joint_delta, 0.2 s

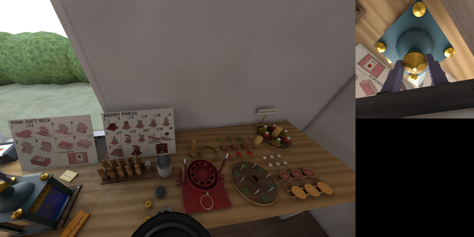R joints -103 101 85 72 80 98 147, 485 558 260, 1 0 -100, -89 46 -1, 42. Torso joints 673. Base. Head -7 39. Camera 255 -10 676, 77 -9 -63, -12 -99 0

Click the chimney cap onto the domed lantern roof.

R499496503504503495499490 B500500500 E499500
